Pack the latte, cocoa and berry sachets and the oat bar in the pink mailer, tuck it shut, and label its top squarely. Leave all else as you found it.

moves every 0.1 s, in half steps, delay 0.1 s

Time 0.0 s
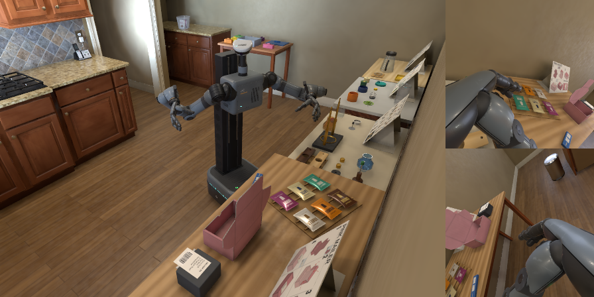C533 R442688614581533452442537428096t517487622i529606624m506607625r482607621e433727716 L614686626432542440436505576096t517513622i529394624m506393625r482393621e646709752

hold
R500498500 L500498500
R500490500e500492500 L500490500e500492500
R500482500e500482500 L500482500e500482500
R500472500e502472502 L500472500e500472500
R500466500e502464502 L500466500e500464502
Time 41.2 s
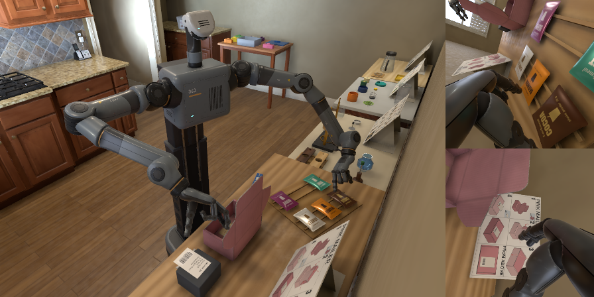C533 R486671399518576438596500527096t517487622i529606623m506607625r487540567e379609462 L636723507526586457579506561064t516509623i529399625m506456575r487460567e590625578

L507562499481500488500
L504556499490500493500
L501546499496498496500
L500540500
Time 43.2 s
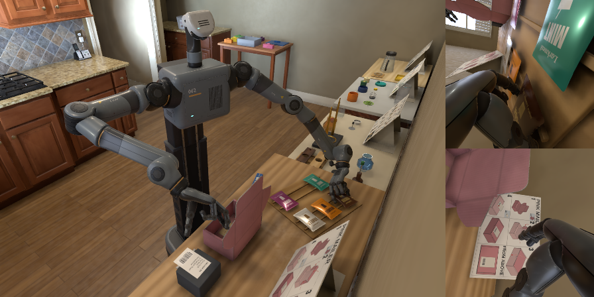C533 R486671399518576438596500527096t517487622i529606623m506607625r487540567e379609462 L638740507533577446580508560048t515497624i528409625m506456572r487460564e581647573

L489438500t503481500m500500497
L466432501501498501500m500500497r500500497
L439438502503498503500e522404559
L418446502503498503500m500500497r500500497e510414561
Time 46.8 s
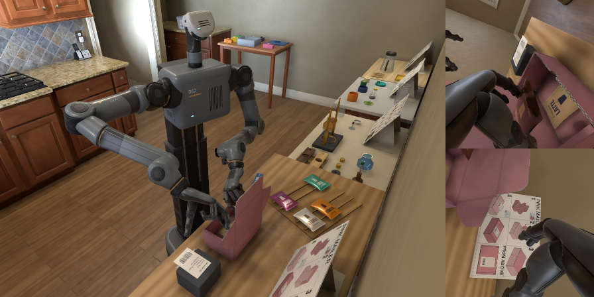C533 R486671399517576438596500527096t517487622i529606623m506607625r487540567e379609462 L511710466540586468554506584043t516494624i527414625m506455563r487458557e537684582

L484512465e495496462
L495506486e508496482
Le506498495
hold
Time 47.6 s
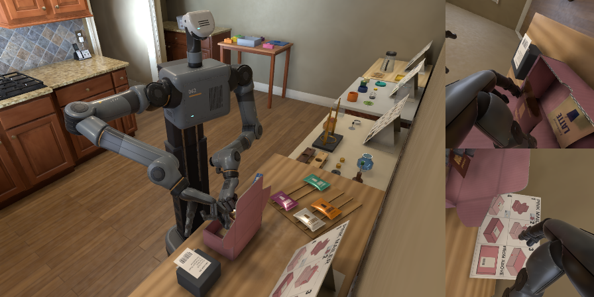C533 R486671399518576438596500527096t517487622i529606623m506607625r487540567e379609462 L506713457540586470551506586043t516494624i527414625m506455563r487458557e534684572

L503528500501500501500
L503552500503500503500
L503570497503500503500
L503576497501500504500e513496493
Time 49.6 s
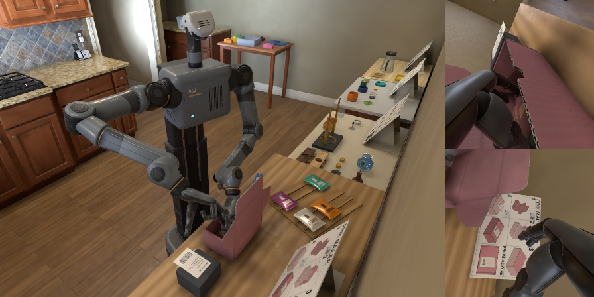C533 R486671399518576438596500527096t517487622i529606623m506607625r487540567e379609462 L507734456537588472551506586047t516497624i527411625m506455563r487458557e535683572

L500474500t501510500i501490500m500500506r500501505
L500486500t501511499i501490499m500501508r500501507
Lt501505500i500496500m500501508r500501506
Lt501499500r500500505
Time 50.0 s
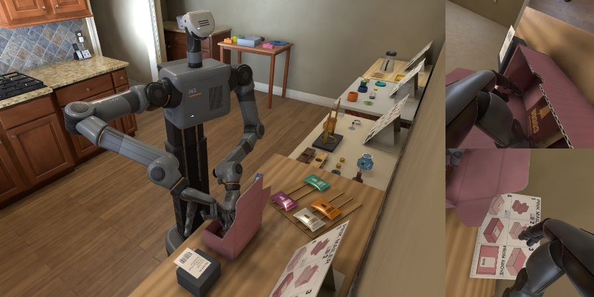C533 R486671399518576438596500527096t517487622i529606623m506607625r487540567e379609462 L507728456537588472551506586061t516506624i528402625m506456568r487459561e536683572

Li500502500m500500504r500500503
L500498500t501500500i500499500r500500502
L499490501t500503499i500497500
L499476501
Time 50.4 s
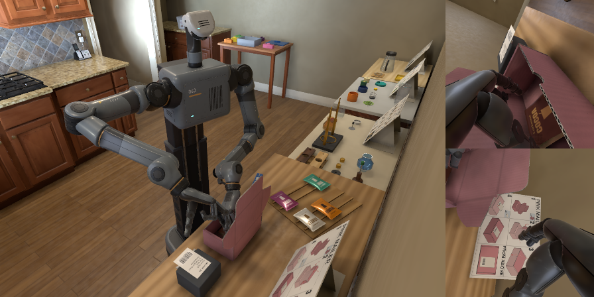C533 R486671399518576438596500527096t517487622i529606623m506607625r487540567e379609462 L507728456537588472551506586060t517505624i528402625m506456574r487460566e536683571

L497454503
L496428504
L506418521500502500500
L525426542500506500500
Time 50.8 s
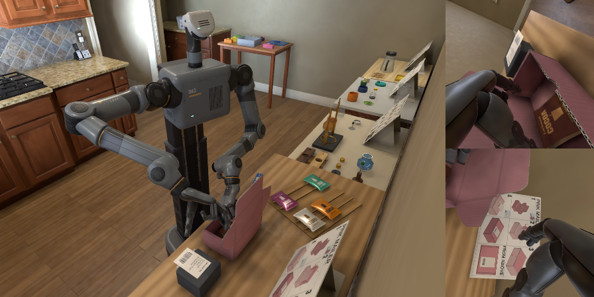C533 R486671399518576438596500527096t517487622i529606623m506607625r487540567e379609462 L507719456537588472551506586065t517508623i529398625m506456575r487460566e538683571

L547454566500510500500
L562484582500512500500
L570506591500514500500
L570514591500514500500
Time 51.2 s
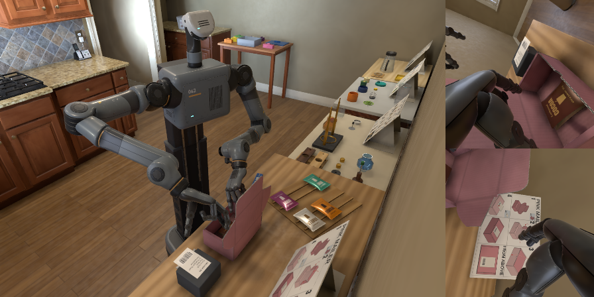C533 R486671398518576438596500527096t517487622i529606623m506607625r487540567e379609462 L515708469535588469557506582065t517509623i529398625m506456575r487460566e548680583

L570518588500514500500
L570520588501514499500
L574520584501514499500
L579522577500512500500
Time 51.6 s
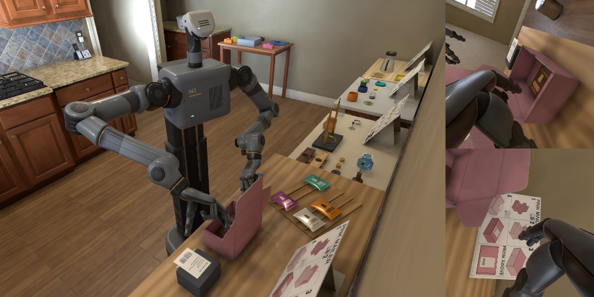C533 R486671399518576438596500527096t517487622i529606623m506607625r487540567e379609462 L530712488532588465565507576065t517509623i529398625m506456575r487460566e560667606

L586526564500512500500
L594528549503512500500
L599528531503510500500
L600526517500506500500
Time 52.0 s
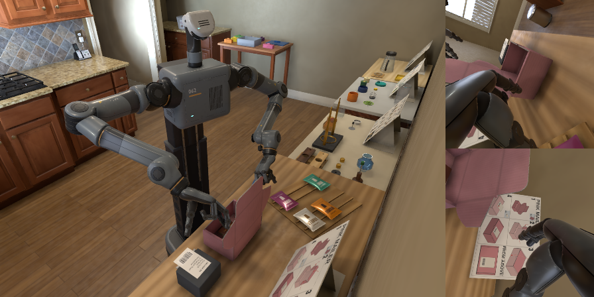C533 R486671399518576438596500527096t517487622i529606623m506607625r487540567e379609462 L548717502528588462572507569065t517509623i529398625m506456575r487460566e572647617

L582520509500504500500
L556514505
L528506504501502499500
hold
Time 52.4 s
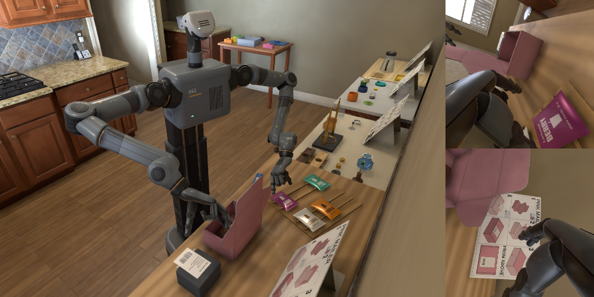C533 R486671398517576438596500527096t517487622i529606623m506607625r487540567e379609462 L565721504527588461574507567065t517509623i529399625m506456575r487460566e580633613

hold
hold
hold
hold
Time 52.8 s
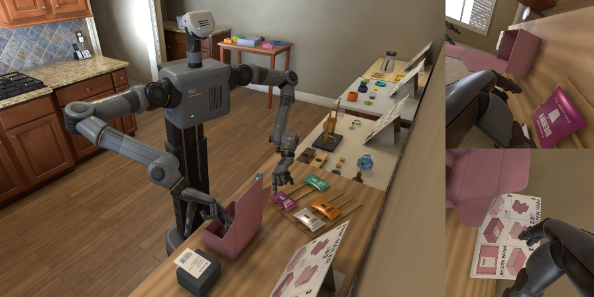C533 R486671399518576438596500527096t517487622i529606623m506607625r487540567e379609462 L566722505527588461575506566065t517509623i529399625m506456575r487460566e580632612

L501510499
L504524496
L507542493
L509554492501500501500
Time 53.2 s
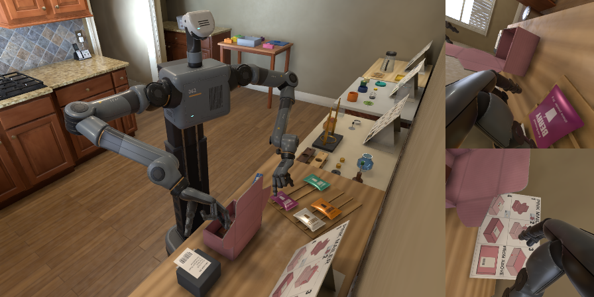C533 R486671399518576438596500527096t517487622i529606623m506607625r487540567e379609462 L567725504527588462575506566065t517509623i529399625m506456575r487460566e580634611

L507556493
L504548496
L500542500
L500534500
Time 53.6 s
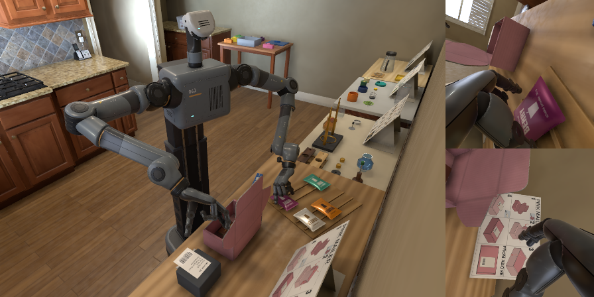C533 R486671398517576438596500527096t517487622i529606623m506607625r487540567e379609462 L568736503526589462575506566065t517509623i529399625m506456575r487460566e580640607

L500526503
L500516500
L501510501
hold
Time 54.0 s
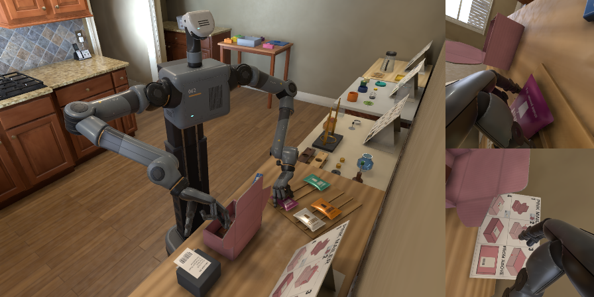C533 R485671399518576438596500527096t517487622i529606623m506607625r487540567e379609462 L568740503527588462575506566066t516510622i529398625m506456575r487460566e579643605

Lt502499501
hold
Lt502493502i500502500
L501506501t501488501i499508500
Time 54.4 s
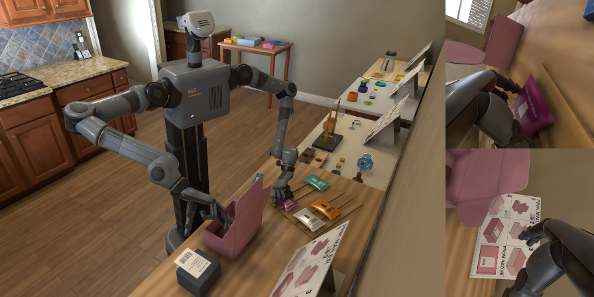C533 R486671399518576438596500527096t517487622i529606623m506607625r487540567e379609462 L568740503527588462575506566065t515509623i529398625m506456575r487460566e579644605

L501504501t501487501i499512500
L501504501t502487500i499512500
Lt503488500i500501500
L503502503t503493501i500505501
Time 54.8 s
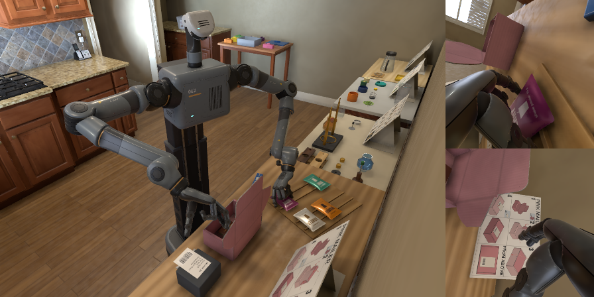C533 R485671399518576438596500527096t517487622i529606623m506607625r487540567e379609462 L568740503527588462575506566055t514501623i528403624m506456575r487460566e579644605

Lt503494502i499512502m500500499r500500499
Lt503488502i499521502m500500497r500500497
L503502503t503481501i498526501
L504492504m500500497r500500497
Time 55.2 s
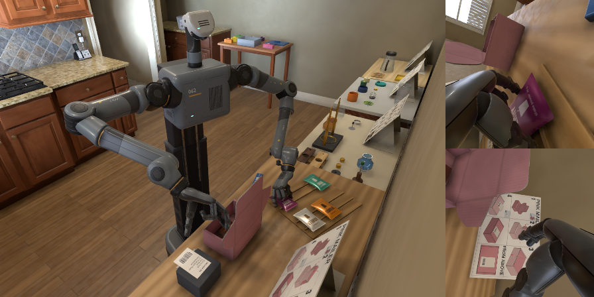C533 R485671399518576438596500527096t517487622i529606623m506607625r487540567e379609462 L567740502527588462575506566050t514497624i528404625m506456573r487460565e579643605

L504478504i498523500m500500497r500500497
L501452501t503482500i499519500m500500497
L486432499m500500497r500500497
L458428495500496500500t502482499i499515500m500500497r500500497
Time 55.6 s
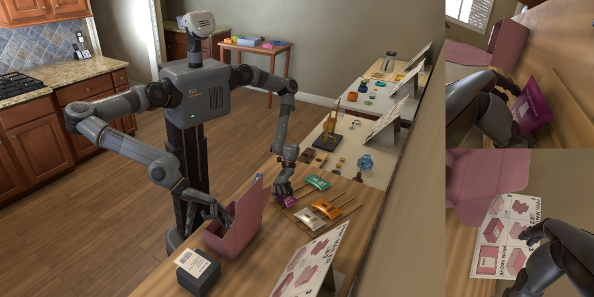C533 R486671399517576438596500527096t517487622i529606623m506607625r487540567e379609462 L568733503527589462575506566045t515495624i527412625m506456569r487460561e580640607

L432438492500494500500t502480499i499516500m500500497
L431454490500492500500i499517499m500500497r500499498
L442470491499494499500
L448480491497494500500t502483499i499517499m500499498r500499498
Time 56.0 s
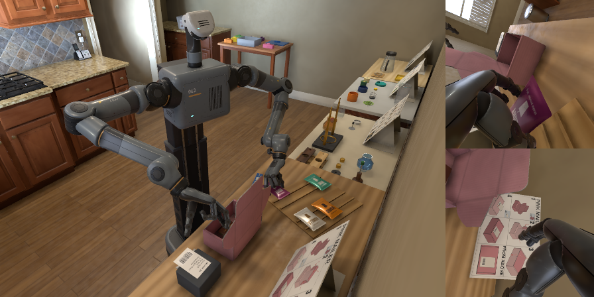C533 R486671399518576438596500527096t517487622i529606623m506607625r487540567e379609462 L555721501528589463572506570042t515493624i527413625m506456566r487459558e575643614

L448482491499494501500
L447480486500494500500
L447478484500494500500i499515499m500500499r500499499
L448478482500494500500
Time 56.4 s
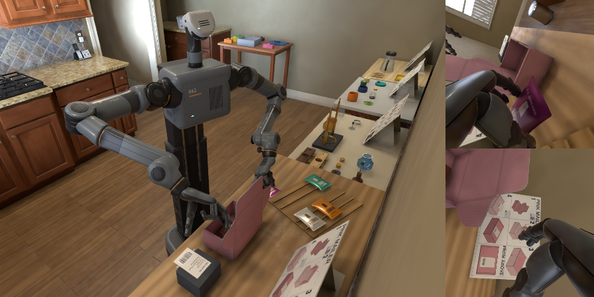C533 R486671399517576438596500527096t517487622i529606623m506607625r487540567e379609462 L544717499530588464569506572041t514492624i527414625m506455564r487458557e569652616

L450480481500494500500
L450478478500494500500
L453478475500494500500
L453478473500494500500
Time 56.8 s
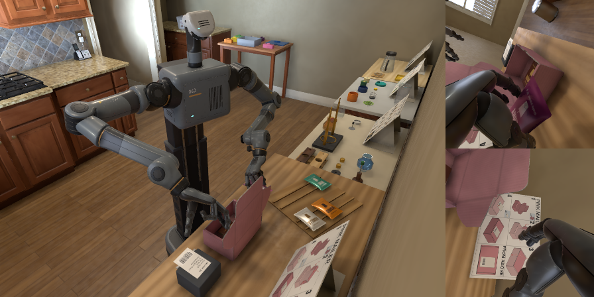C533 R486671399517576438596500527096t517487622i529606623m506607625r487540567e379609462 L533712494532588466565506576041t514492624i527414625m506455563r486457556e562662613

L450480470500492500500
L440482449500490500500
L432486429500490500500
L442494431500492500500
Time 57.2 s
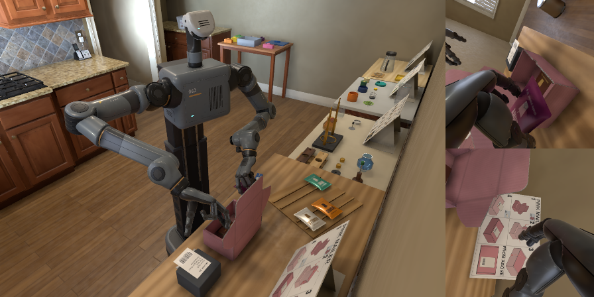C533 R486671399517576438596500527096t517487622i529606623m506607625r487540567e379609462 L522708486534589468560506580041t514492624i527414625m506455563r486457556e555672604

L460504442500494500500
L472508449499494501500
L472510449499494501500
L469516434500492500500
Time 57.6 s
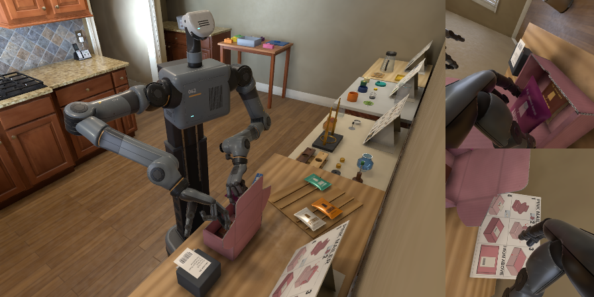C533 R486671398517576438596500527096t517487622i529606623m506607625r487540567e379609462 L513709473535589470556506583041t514492624i527414625m506455563r486457556e546680588

L465522418500492500500
L470518429
L479512454499496501500
L491506481
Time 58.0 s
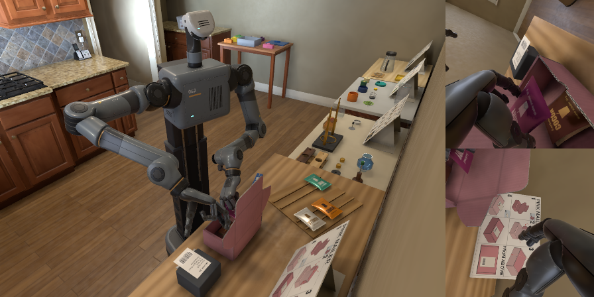C533 R486671398517577438596500527096t517487622i529606623m506607625r487540567e379609462 L507713458537589472552505585041t514492624i527414625m506455563r486457556e539683573

hold
hold
Lt501483499i499514500
L499502499
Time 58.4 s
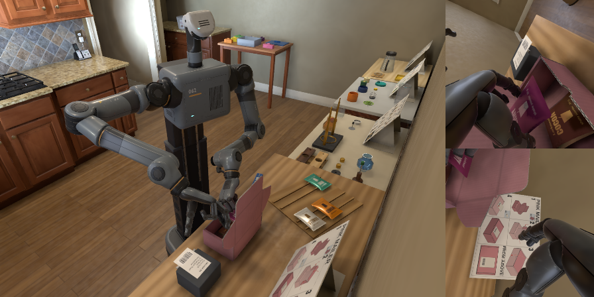C533 R486671399517576438596500527096t517487622i529606623m506607625r487540567e379609462 L506713457537589472551506586041t514492624i527414625m506455563r486457556e537683571

L500510497
L503524500t503484499i500515499
L506546500500500497500
L507564499
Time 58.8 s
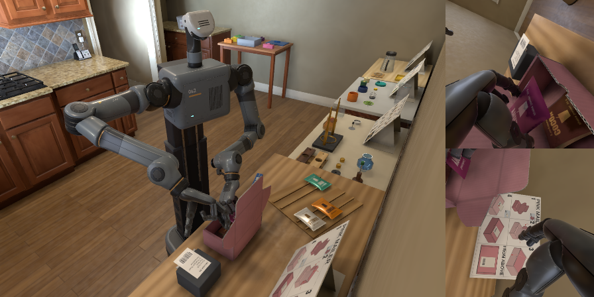C533 R486671399518576438596500527096t517487622i529606623m506607625r487540567e379609462 L506717456537589472551506586041t513492624i527413625m506455563r486457556e537683571

L506568497
L503564497
L501552499
L501536501
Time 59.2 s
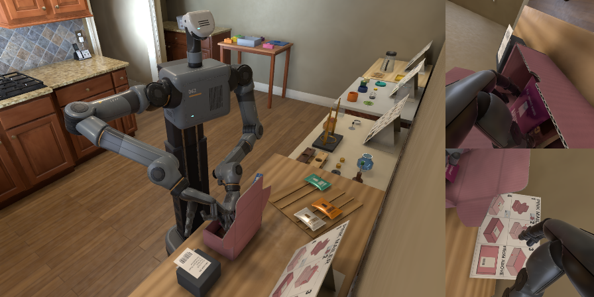C533 R486671398517576438596500527096t517487622i529606623m506607625r487540567e379609462 L507731456538588472551505586041t513492624i527414625m506455563r486457556e535684572

L501524501
L500514500
L500506500
hold
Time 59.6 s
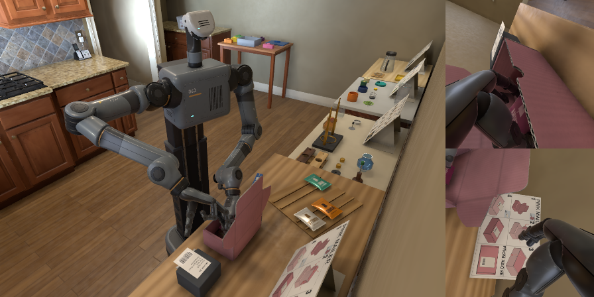C533 R486671399517576438596500527096t517487622i529606623m506607625r487540567e379609462 L508736456538588472551506586041t513492624i527414625m506455563r486457556e533684572

L500500500
hold
Lt502488500i499511500
Lt501496500i500504500
L500496500t500501500i500499500
L500486500t500501500i500499500
L500476500t500501500i500499500
